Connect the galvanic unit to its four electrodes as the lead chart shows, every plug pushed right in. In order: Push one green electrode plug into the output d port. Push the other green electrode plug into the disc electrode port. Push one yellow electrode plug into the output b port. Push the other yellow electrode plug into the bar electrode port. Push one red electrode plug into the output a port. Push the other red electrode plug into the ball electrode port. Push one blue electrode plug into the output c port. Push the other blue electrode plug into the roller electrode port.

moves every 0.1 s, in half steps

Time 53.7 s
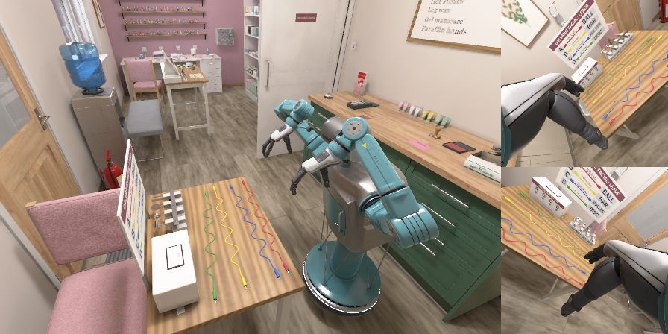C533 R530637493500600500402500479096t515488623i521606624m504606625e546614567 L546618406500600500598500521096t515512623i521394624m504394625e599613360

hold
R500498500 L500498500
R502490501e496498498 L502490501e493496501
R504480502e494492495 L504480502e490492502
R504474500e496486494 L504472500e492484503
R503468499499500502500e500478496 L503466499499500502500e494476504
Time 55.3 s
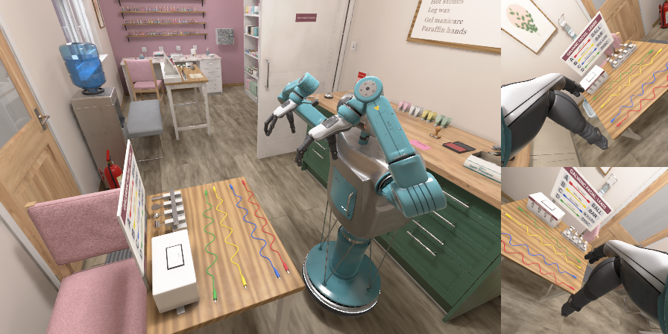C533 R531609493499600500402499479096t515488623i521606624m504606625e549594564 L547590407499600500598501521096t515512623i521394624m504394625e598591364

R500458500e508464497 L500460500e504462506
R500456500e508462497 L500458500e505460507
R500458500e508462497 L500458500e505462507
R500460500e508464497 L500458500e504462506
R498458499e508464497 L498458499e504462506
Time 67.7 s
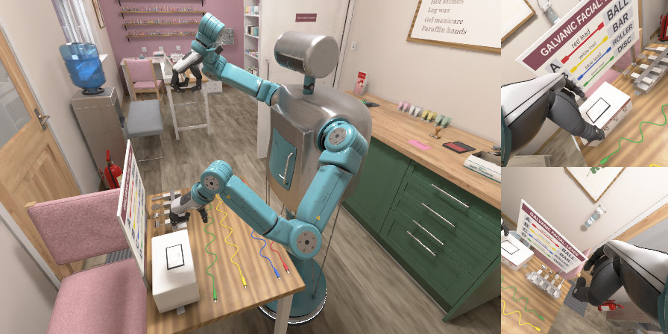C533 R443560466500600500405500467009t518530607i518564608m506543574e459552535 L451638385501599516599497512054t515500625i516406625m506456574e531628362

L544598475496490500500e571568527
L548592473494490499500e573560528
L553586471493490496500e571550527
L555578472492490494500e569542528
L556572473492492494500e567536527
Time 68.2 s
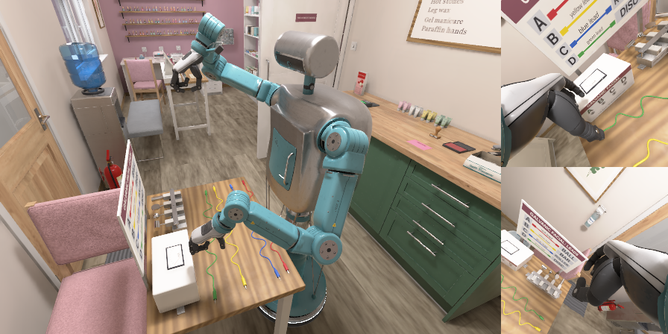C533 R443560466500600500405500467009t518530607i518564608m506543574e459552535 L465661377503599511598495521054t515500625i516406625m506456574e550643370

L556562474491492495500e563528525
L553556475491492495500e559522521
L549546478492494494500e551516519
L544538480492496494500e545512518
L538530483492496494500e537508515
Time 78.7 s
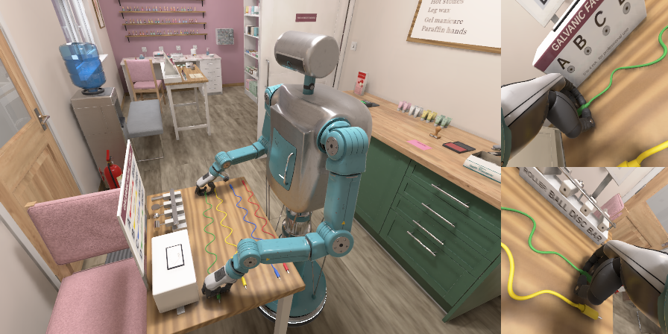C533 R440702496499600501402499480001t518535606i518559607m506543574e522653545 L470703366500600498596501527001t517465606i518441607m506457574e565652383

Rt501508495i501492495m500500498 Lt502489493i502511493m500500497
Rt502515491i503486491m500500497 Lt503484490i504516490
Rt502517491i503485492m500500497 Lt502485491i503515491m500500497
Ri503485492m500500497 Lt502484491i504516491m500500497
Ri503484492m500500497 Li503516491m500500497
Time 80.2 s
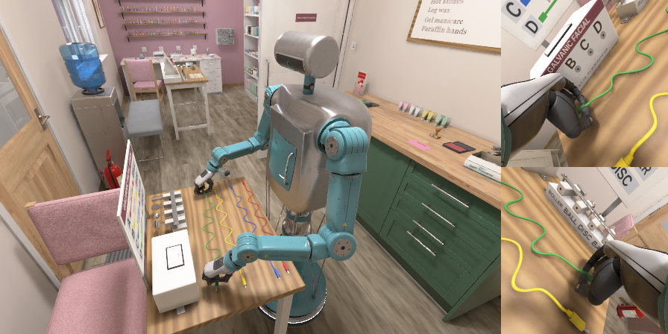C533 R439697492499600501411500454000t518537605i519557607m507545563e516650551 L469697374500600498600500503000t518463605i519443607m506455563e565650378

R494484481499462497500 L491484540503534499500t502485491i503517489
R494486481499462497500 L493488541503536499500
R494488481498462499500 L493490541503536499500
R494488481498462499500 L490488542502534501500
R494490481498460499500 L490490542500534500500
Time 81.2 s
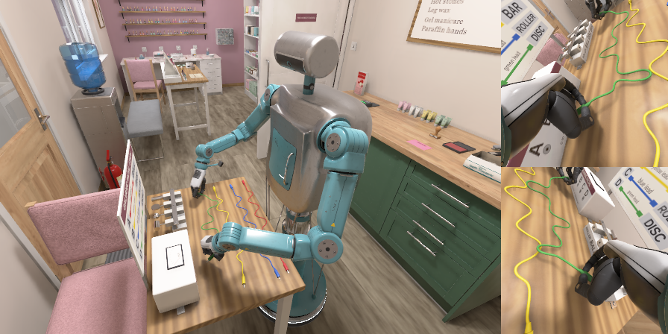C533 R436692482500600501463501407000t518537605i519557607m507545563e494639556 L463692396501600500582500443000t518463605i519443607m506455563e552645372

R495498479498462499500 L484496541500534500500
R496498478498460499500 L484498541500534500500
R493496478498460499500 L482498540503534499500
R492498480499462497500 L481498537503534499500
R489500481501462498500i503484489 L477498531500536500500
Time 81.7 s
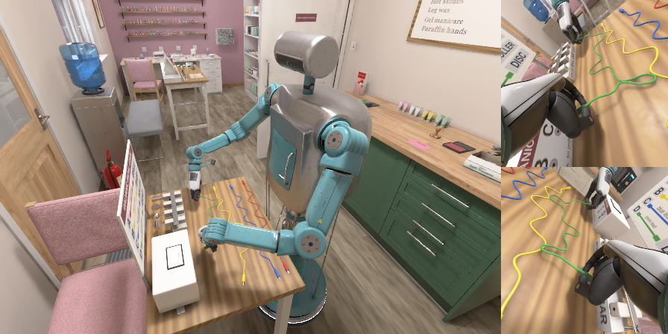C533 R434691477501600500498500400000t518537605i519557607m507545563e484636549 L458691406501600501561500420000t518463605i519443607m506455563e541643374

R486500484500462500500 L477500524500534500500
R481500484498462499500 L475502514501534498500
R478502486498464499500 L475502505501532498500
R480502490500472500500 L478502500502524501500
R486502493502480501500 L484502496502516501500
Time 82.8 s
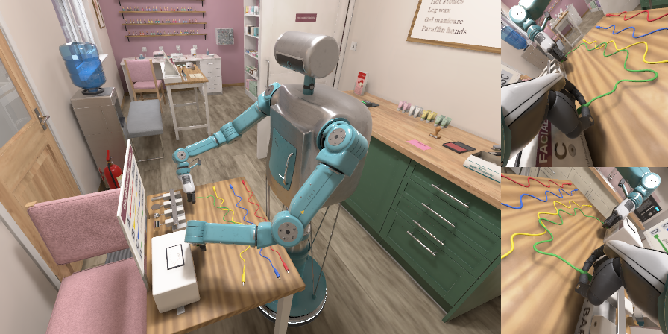C533 R428692473501600500532500405000t518537605i520557607m507545563e474632535 L451692408502600501533501406000t518463605i519443607m506455563e525636378

hold
Lt502485492i504517488
hold
R498500499500504500500 L496500498499502497500
R495498497499512502500t503515492i502484488 L492500498502500492500
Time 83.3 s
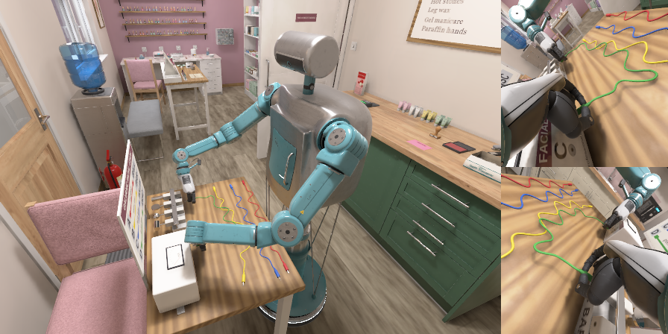C533 R428692473501600500532500405000t518537605i520557607m507545563e473632535 L451692408502600501533500406000t518463605i519443607m506455563e524635379

R492498498499514502500 L490500497503500490500
R492500498 L490498497
R492500498 L492498498
R491500495 L493500496
R491500495 L493500496
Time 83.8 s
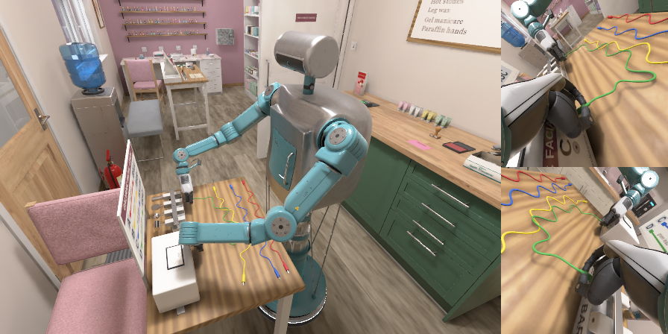C533 R426692472500600500526499403000t518537605i520557607m507545563e473632534 L449692407507600502533500406000t518463605i519443607m506455563e519632380

R492500498 L490500497
R492500498 L490500497
R490500497 L488498496
hold
R492498498
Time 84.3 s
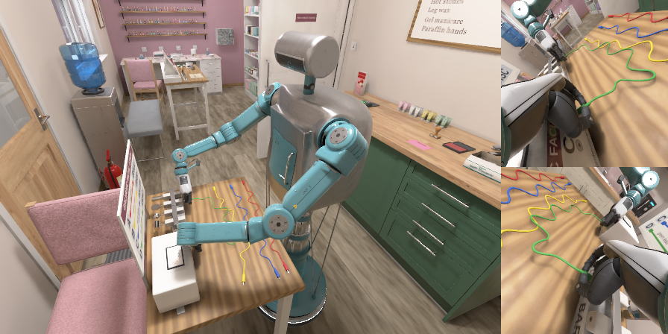C533 R425692472501600500526499403000t518537605i520557607m507545563e473631533 L447692407507600502533500406000t519463605i519443607m506455563e518631381

hold
hold
hold
R494500499501500503500 L491498495499500502500
R488500496500500504500 L488498494499502506500
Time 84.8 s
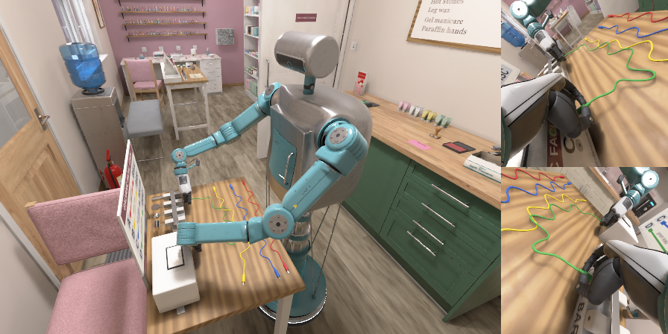C533 R424692472500600500526500404000t518537605i520557607m507545563e472631533 L447692407507600502533500405000t519463605i519443607m506455563e517631381

R485498495 L484498492
R483498494498502504500 L483498489497500505500
R480498495 L480496490497500505500
R479498496498502504500 L479496489498500508500t500485493i504517487
R478498495 L480498490
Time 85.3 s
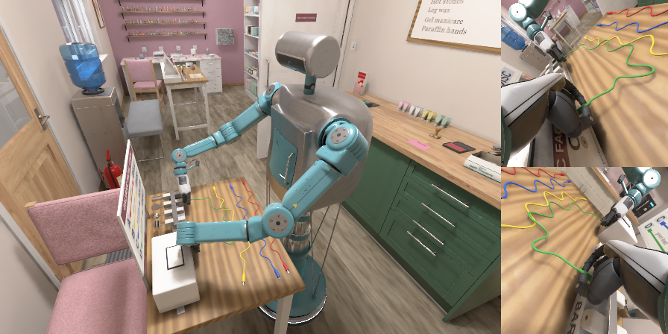C533 R423692471497600499526500403000t519537605i520557607m507545563e472631532 L445692406502600501531500405000t519463605i519443607m506455563e517630382

R481498497 L483498489498500504500
R483498498499500502500 L483498489498500504500t500484490i503516489
hold
hold
hold
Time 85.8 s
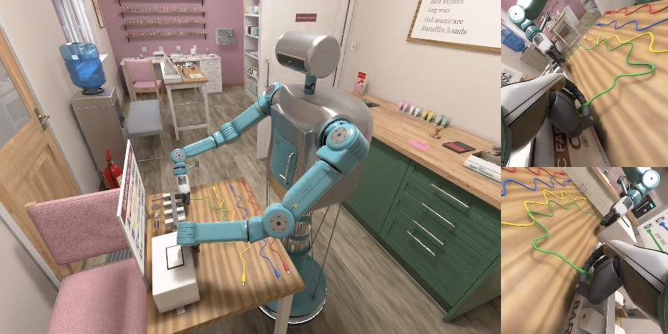C533 R423692471497600499527500404000t519537605i520557607m507545563e472631531 L445692406500600500530500405000t520463605i520443607m506455563e517631382

R491498500 L492498494
R497498501 L499498497
R502500501 L503498499
R504500502 L504500502
L504500502
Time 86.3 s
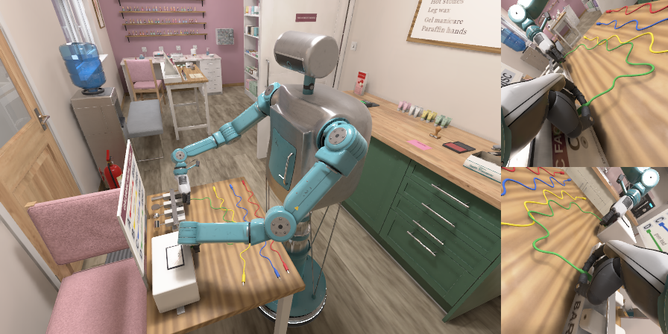C533 R423692471496600498526500404000t518537605i520557607m507545563e473631533 L445692406499600500531500405000t518463605i519443607m506455563e519632380

R502500501
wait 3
Rt502511495i502487491 Lt502488493i502513492
Rt501504498i501495497 Lt501496498i501505498
Rt500499500i501500500 Lt500501500i500499500
Rt500499500i500501500 Lt500501500
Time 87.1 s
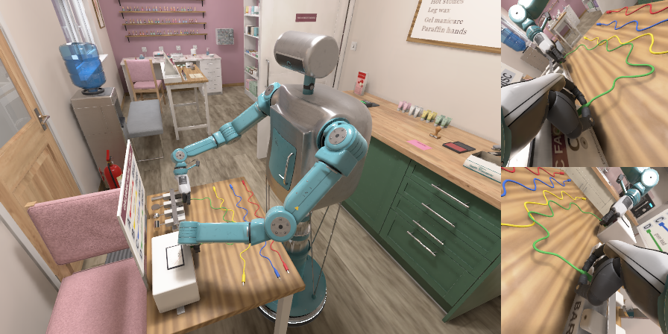C533 R423691471496600498526500403001t518536605i520558607m507545563e473631533 L446692406500600500531500405001t518464605i519442608m506455563e519632380

Rt500499500i499502500 Lt500502500i500498499
Rt501498500 Lt500502500i500498499
Rt501497501i500502500 Lt500503501
Lt500502500i500498500
R500498500500502500500t500500499 L500498500m500501503
R505488503500508500500t499500500i500501500m500499504 L506488501500494500500t500501500i499499501m500501506
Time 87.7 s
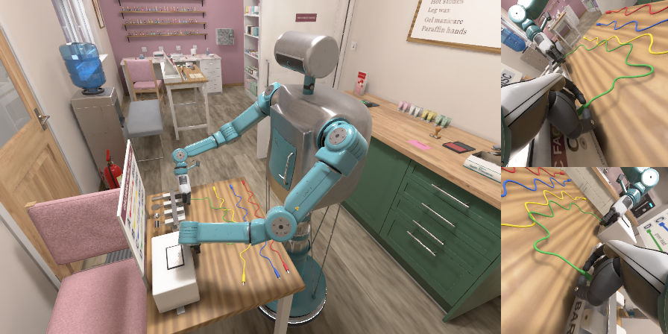C533 R423692471496600499526500403005t518533606i519561607m507545563e473632533 L446692406500600500531500405005t518468605i519438607m506456563e520632380

R511478505500514500500t499499500i499501500m500499507 L513478502500486500500t500501501i499499501m500500506
R517472511500522500500m500499507 L521472499500476500500m500500506
R521470515500530500500t500497500i499502500m500500506 L528470494500468500500t499502501i499498500m500500506
R522478522500536500500m500500504 L534478486500464500500t500502500
R520488528498538499500 L539490477500462500500
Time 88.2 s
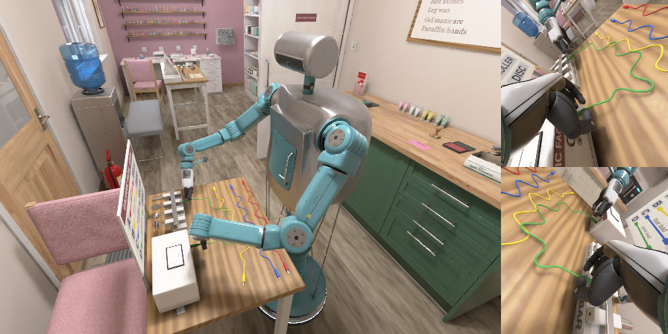C533 R428685474496600500504500400008t517530606i518563607m507543573e479634545 L452685405500600500551500414008t517470606i518436608m506457573e532638374

R519496530499536497500t500500501m500500502 L539498472500462500500
R517500529499536497500t500500501 L538500470500462500500
R519502530500536500500 L538500470500462500500
R518502531500536500500 L538500470500462500500
R520502532500536500500 L538502470500464500500
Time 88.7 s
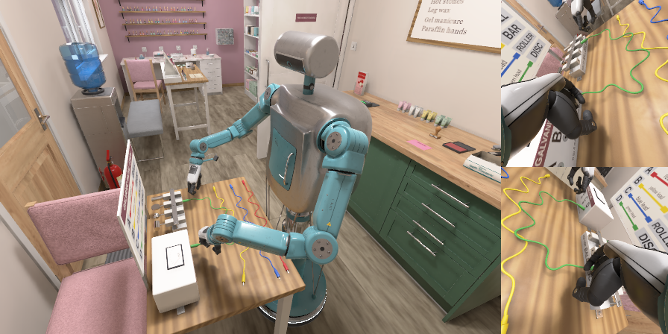C533 R433685482497600500471499404009t517530607i518564607m507543574e489635557 L462685397499600499578500437009t518470606i518436608m506457574e549642369

R518504531500536500500 L536504469500464500500
R520504531500536500500 L535504466500462500500
R520504531501538498500 L537504467500462500500
R520504532501538498500 L537504467498462499500
R518506531500536500500 L536506469498462499500
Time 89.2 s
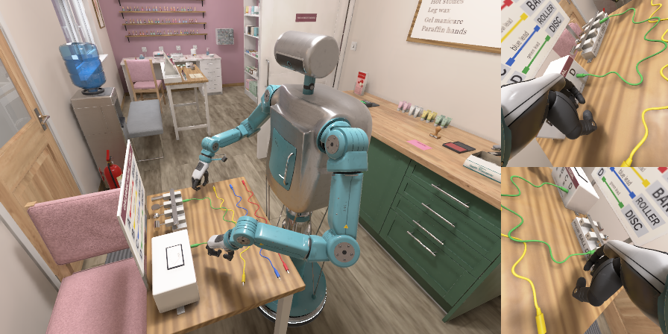C533 R438686491498600501440500420009t517530607i518564607m507543574e499637564 L472685389500600499594500467009t518470606i518436608m506457574e564645368

R520506531500536500500 L536506469498464499500
R520506531500536500500 L537506467500464500500
R520504531500536500500 L537506467500462500500
R519504530501536498500 L536506469498462499500e544512529
R520506532501536498500 L536504469498462499500e540512532
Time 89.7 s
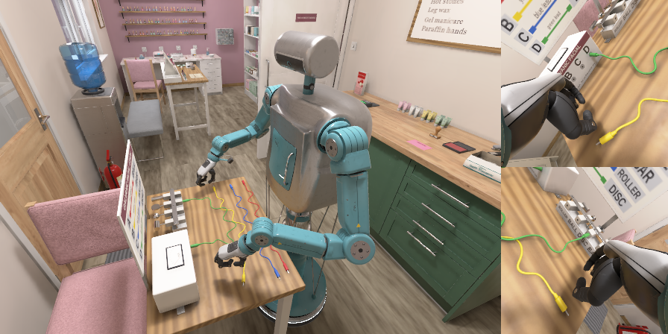C533 R443687499499600501417500444009t517530607i518564607m507543574e512640566 L481687380500600499600500501009t518470606i518436608m506457574e577647373

R520506532500536500500 L536504469498464499500e538508531
R518504527500534500500 L532504472498468499500
R515504523503528499500 L526504475500472500500
R510504516503518499500 L517504484500480500500
R504502509500510500500 L511502492498488499500
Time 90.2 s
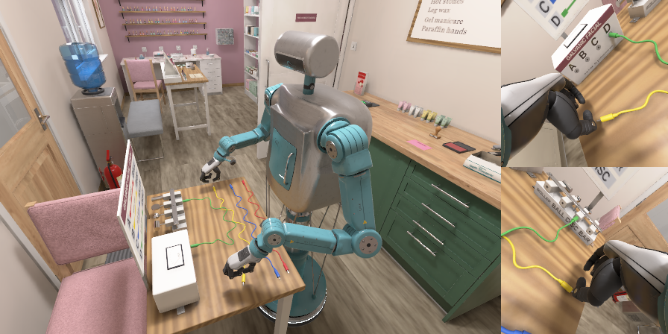C533 R447688506500600502405500468009t517530607i518564607m507543574e522643565 L489688374500600499596500528009t518470606i518436608m506457574e584648379

R503500504500506500500 L504500496
L504500497500498500500
hold
R500500500
hold
hold
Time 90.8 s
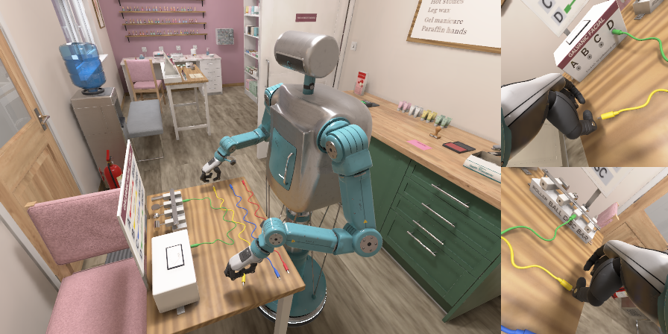C533 R447688506500600502405500470009t517530607i518564607m507543574e523643564 L490688373500600499595500530009t518470606i518436608m506457574e585648380

R503508499 L500508504500506500500
R504514497 L503514508500512500500
R507524495 L506524514500520500500
R510530494 L506532519500528500500
R511536492500498500500 L504536522500532500500
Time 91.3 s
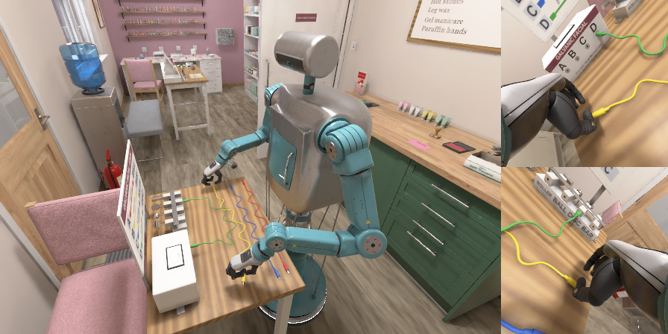C533 R449693505500600502405500470009t517530607i518564607m507543574e524644563 L491694376501600498599500514009t518470606i518436608m506457574e587647377

R511536492 L504536522500532500500
R510532494 L505530521500528500500
R509524496 L505524516500522500500
R505522498 L503522508500512500500
R501520498 L501520503
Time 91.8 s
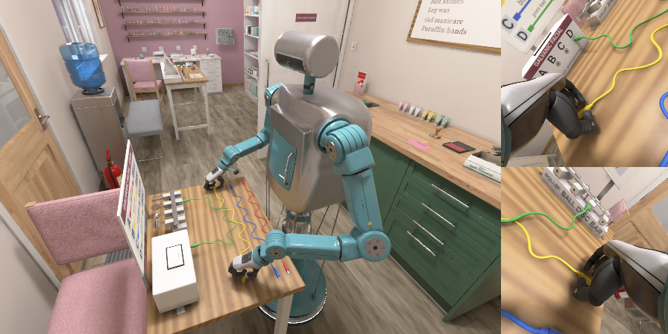C533 R451701504500600502405500469009t517530607i518564607m507543574e527646561 L492701380500600498600499495009t518470606i518436608m506457574e587644373

R500518500 L500518500
R500516500 L500516500
L500510500
hold
Ri499501501
Rt500505500i500496501 Lt500495500i500504501
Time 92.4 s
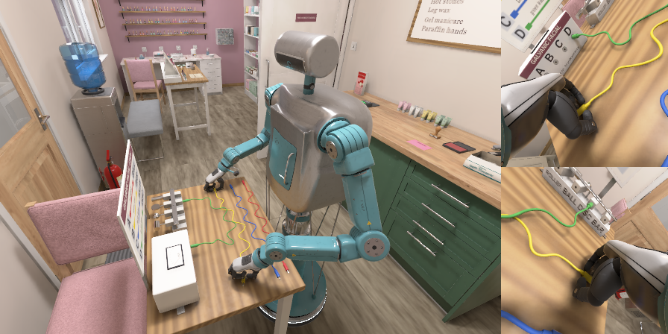C533 R451703504499600501405500469008t517530606i518564607m507543574e527646560 L491703380500600498600500495008t518470606i518437607m506457574e586645373

hold
hold
Ri500496501 Li501504500
R504508502i500496501 Lt500499500i501504500
Rt500501500i500496501 Lt500498501i501504501
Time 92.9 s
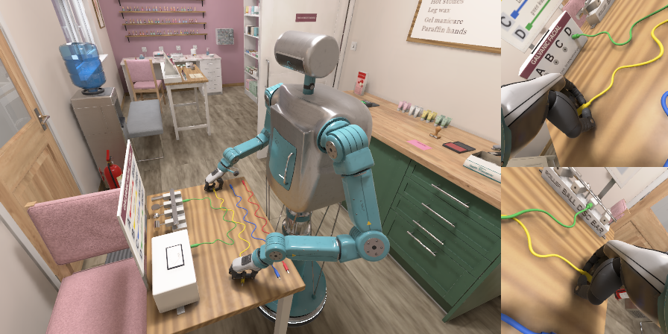C533 R450702504499600501405499469001t517535606i518559608m507543574e527646560 L491703380499600498600500495001t518465606i519441607m506457574e586645373

Rt501501499i501498499m500500499 Lt500499499i500502499
Rt502509495i502491495m500500497 Lt501491495i501508496m500500498
Rt502516490i503486491 Lt502485490i503514491m500500497
Rt502516490i503485491m500500497 Lt502484490i503515491m500500497
Rt502516491i503484492m500500497 Lt502483491i503516491m500500497
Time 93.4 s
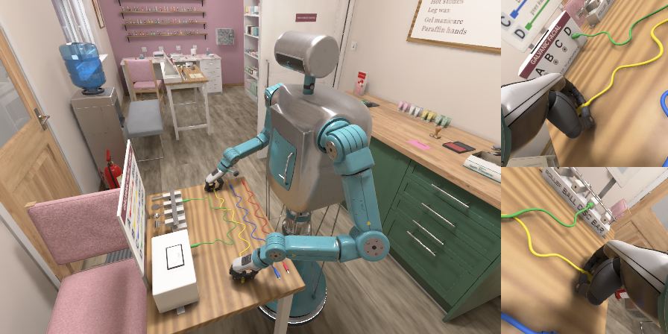C533 R450703504499600501405500469000t518538604i519558606m507543571e527646560 L491703380500600498600500495000t518463604i519443606m506456571e586645373

Rm500500497 Lt502484492m500500497
Ri503484491m500500497 Lm500500497
Rm500500497 Li503517490m500500497
hold
R503506499501498498500m500500497 L502504501500502500500m500500497
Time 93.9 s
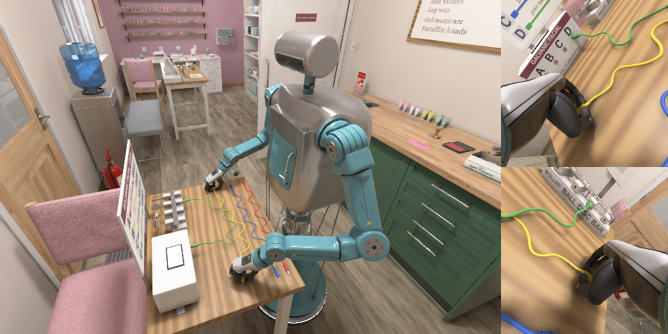C533 R450703504499600501405499469000t518538604i519557606m507543566e527646560 L491703380500600498600500495000t518462605i519443607m506456566e586645373

R501500498501492498500 L500500500500506500500
R497492496501484498500 L495492502499512497500
R488480492500474500500m500501498 L486480502501520498500m500499498
R480472490500466500500 L479470503500526500500
R479472489498462499500 L476472503500528500500
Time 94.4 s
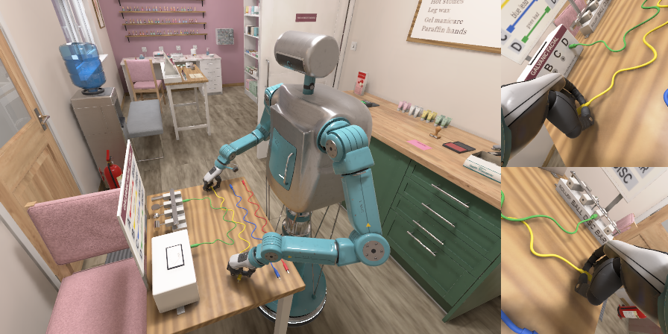C533 R448698502499600502413500450000t518537605i519557607m507544563e520642565 L488698381500600498598500479000t518462605i519443607m506455563e583642367

R478476486498460499500 L475476505501528498500
R478480486499460497500 L473480504503528499500
R476482486499460497500 L470482505503530499500
R475484483498460499500 L470486507503530499500
R475488483498462499500 L470488507500530500500
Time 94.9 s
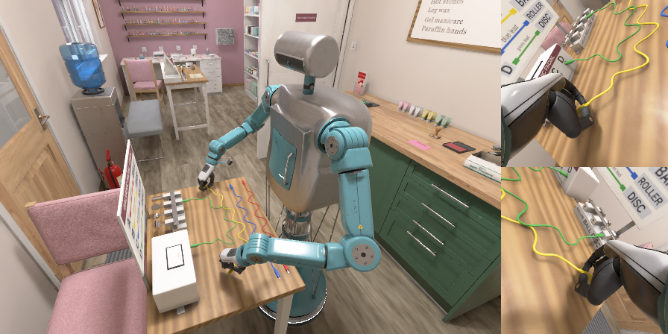C533 R442694498500600501437501422000t518537605i519557607m507544563e504634570 L481694382500600499589499454000t518462605i519443607m506455563e572638360

R475490483498462499500 L470490507500530500500
R474490485498460499500 L470490507503530499500
R475492483498460499500 L470492507503528499500
R475494483499460497500 L468494506500528500500
R476496481501460498500 L467498508500528500500
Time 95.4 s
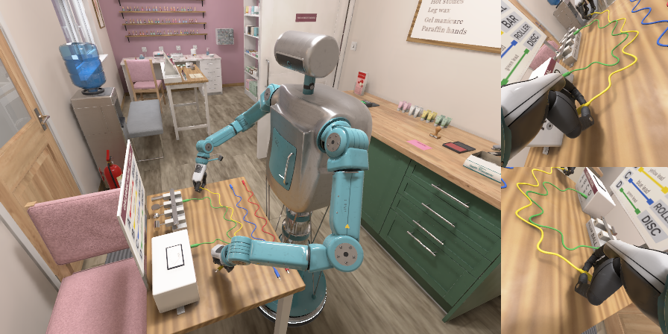C533 R435692494501600500469501405000t518537605i519557607m507544563e491630567 L472692384500600499573499432000t518462605i519443607m506455563e560637358

R473496482500460500500 L467498508501530498500
R473498482498460499500 L469498504501530498500
R475498483498460499500 L470498503500530500500
R476500486500462500500 L472500502502528501500i504517488
R475500487500462500500 L473500500501528498500
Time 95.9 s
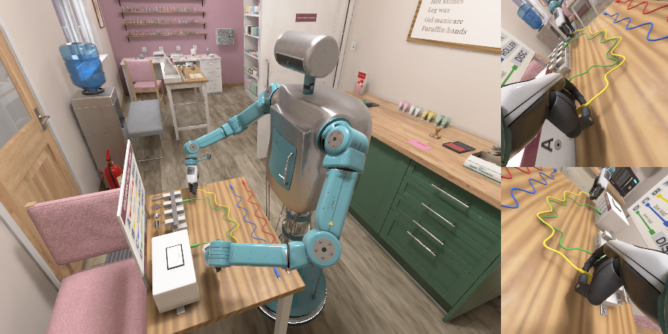C533 R429691489501600500504500400000t518537605i519557607m507544563e481630556 L465692385501600500552500415000t518462605i519443607m506455563e546635361

R475502487501462498500t502515492i503484489m500501500 L472500497501528498500
R477502488501462498500 L473502495500528500500
R482502491500470500500 L481502497500522500500
R488500496500478500500 L488500496500514500500
R494500499500488500500 L492500498500508500500
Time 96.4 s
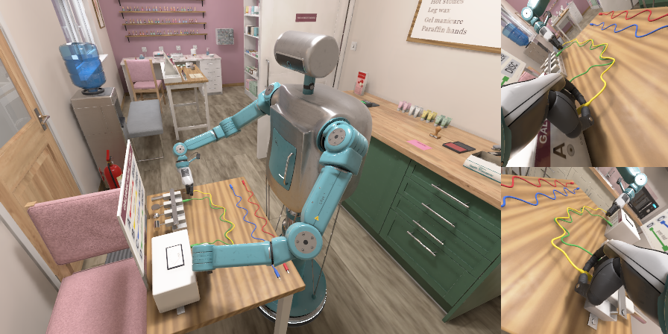C533 R424692487502600500531500405000t518537605i519557607m507545563e472628543 L459692384501600500535500406000t518462605i519443607m506455563e534632364

R495500497500494500500 L496500498500506500500
L498500499
R498500499502498501500
R500500500
hold
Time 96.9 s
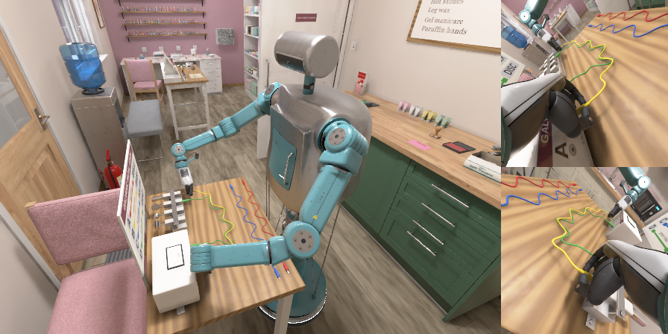C533 R423692487502600501533500406000t518537605i519557607m507545563e471627541 L459692384501600500533500406000t518462605i519443607m506455563e532631365

hold
Lt502485492
R498500499 L496500498497496505500
R496500498499500497500 L493498496496490512500
R495500497 L493498496497490510500
R492500498500500500500 L493498496
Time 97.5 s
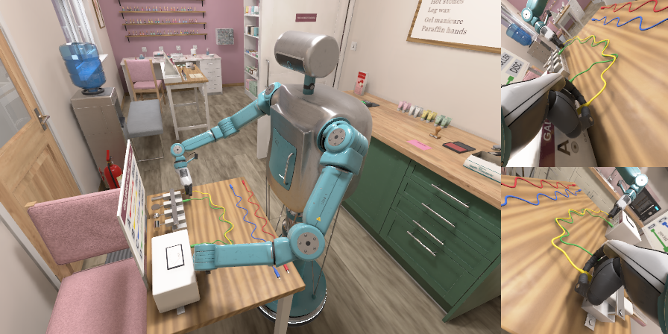C533 R423692486503600500533500406000t518537605i519557607m507545563e471627540 L458692384496600498538500408000t518462605i519443607m506455563e535632364

R492500498 L493500496
R492500498 L490500497
R492500498 L493500496
R491500495 L488498496
R491500495 L487498495
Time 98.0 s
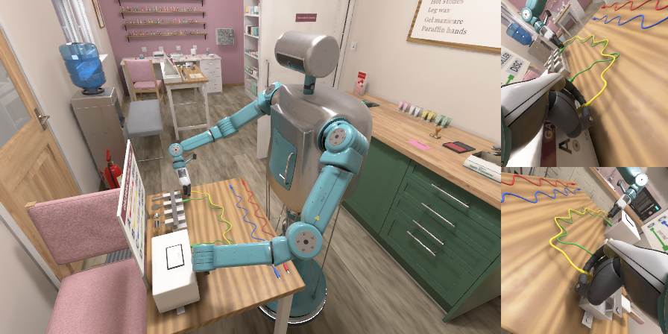C533 R421692486502600501533500406000t519537605i519557607m507545563e469626537 L457692383496600499538500407000t519463605i519443607m506455563e533632365

R500500500 L498500499500500500500
L501498498
hold
hold
hold
hold
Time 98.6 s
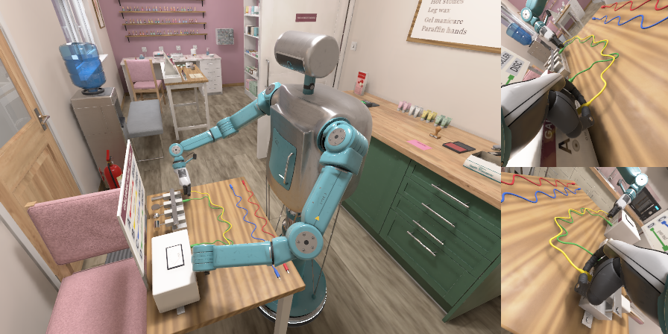C533 R421692486502600501533500406000t519537605i519557607m507545563e469626538 L457692383496600499538500407000t518463605i519443607m506455563e534632364

hold
R496500500 L494498499
R494500499 L490498497
R492500498 L487498495
R490500497 L485496495
R500500500 L500498500
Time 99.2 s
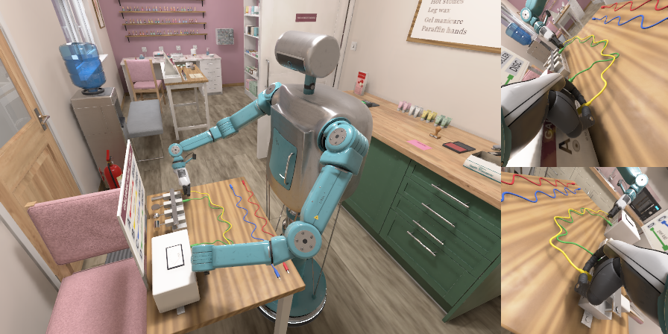C533 R421692486502600501533500406000t519537605i519557607m507545563e469626536 L456692383497600499537500407000t519463605i519443607m506455563e533632365

hold
Lt501485493i504517487
hold
hold
hold
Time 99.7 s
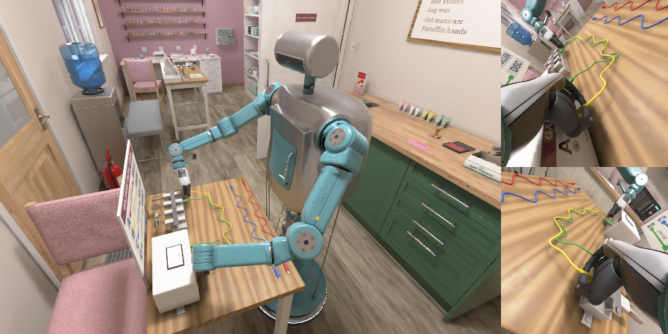C533 R421692486502600501533500406000t519537605i519557607m507545563e469626537 L457692383496600499538500407000t519463605i519443607m506455563e534632364

L502496501499498502500
L508496502498496504500
L510498503
L508500502499498502500
Ri504483488
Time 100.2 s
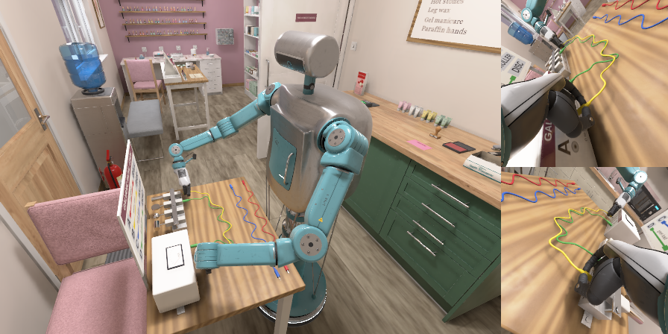C533 R421692486502600501533500406000t519537605i519557607m507545563e469626537 L458691384494600497540500408000t519463606i519443607m506455563e537633363

hold
Rt501514493
hold
hold
L499502502502504496500
